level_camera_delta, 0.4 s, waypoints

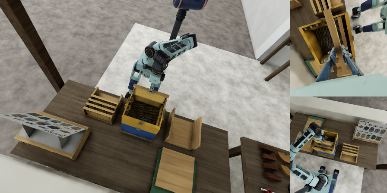R 158 770 562, 0 100 0, 28 0 96, 21. Base. Camera 1228, 12 83 54, 99 -15 0

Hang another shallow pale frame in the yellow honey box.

R500573499500500500479 B500500500
